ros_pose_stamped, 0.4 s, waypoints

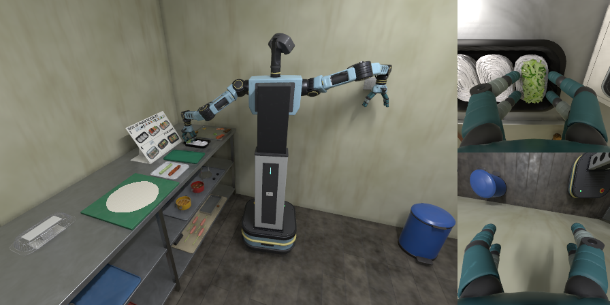R 214 -671 1134, 0 0 -100, 0 100 0, 112, tips 19 -66 131, 19 66 131, -19 66 131, -19 -66 131. L 151 686 837, 1 0 -100, 18 98 0, 42, tips 19 29 130, 19 -29 131, -19 -29 131, -19 29 131. Base. Camera -1449 -35 1576, 87 21 -45, 21 -98 -5
right_pose: {position: {x: 0.2143, y: -0.6707, z: 1.1338}, orientation: {x: 0.000, y: -1.000, z: -0.001, w: 0.001}}
right_gripper: {position: 0.1117}
right_thumb: {thumb_x: 0.0186, thumb_y: -0.0659, thumb_z: 0.1312}
right_index: {index_x: 0.0186, index_y: 0.0657, index_z: 0.1312}
right_middle: {middle_x: -0.0186, middle_y: 0.0657, middle_z: 0.1312}
right_ring: {ring_x: -0.0186, ring_y: -0.0657, ring_z: 0.1312}
left_pose: {position: {x: 0.1513, y: 0.6861, z: 0.8375}, orientation: {x: 0.091, y: 0.996, z: 0.001, w: 0.004}}
left_gripper: {position: 0.0418}
left_thumb: {thumb_x: 0.0185, thumb_y: 0.0292, thumb_z: 0.1304}
left_index: {index_x: 0.0186, index_y: -0.0288, index_z: 0.1306}
left_middle: {middle_x: -0.0186, middle_y: -0.0291, middle_z: 0.1307}
left_ring: {ring_x: -0.0186, ring_y: 0.0291, ring_z: 0.1307}
base: {forward: 0.0000, left: 0.0000, turn_left: 0.000}

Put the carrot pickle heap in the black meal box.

right_pose: {position: {x: 0.2141, y: -0.6707, z: 1.1339}, orientation: {x: 0.000, y: -1.000, z: -0.001, w: 0.001}}
left_pose: {position: {x: 0.1752, y: 0.6739, z: 0.8877}, orientation: {x: 0.157, y: 0.988, z: 0.001, w: 0.005}}
left_gripper: {position: 0.0462}
left_thumb: {thumb_x: 0.0185, thumb_y: 0.0322, thumb_z: 0.1304}
left_index: {index_x: 0.0186, index_y: -0.0318, index_z: 0.1306}
left_middle: {middle_x: -0.0186, middle_y: -0.0321, middle_z: 0.1308}
left_ring: {ring_x: -0.0186, ring_y: 0.0321, ring_z: 0.1307}
base: {forward: -0.0001, left: -0.0001, turn_left: 0.000}
